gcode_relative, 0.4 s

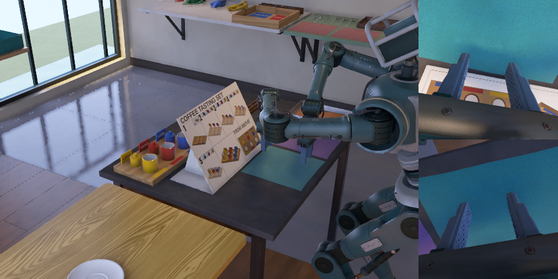R 312 106 64, 1 0 -100, -1 100 0, 46. L 482 100 66, -1 1 -100, -1 100 1, 46. Base. Camera -241 1677 1007, 47 -75 -47, -85 -53 0

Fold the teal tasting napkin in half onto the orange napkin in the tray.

M100 (base) -0.5 12.1 0.0
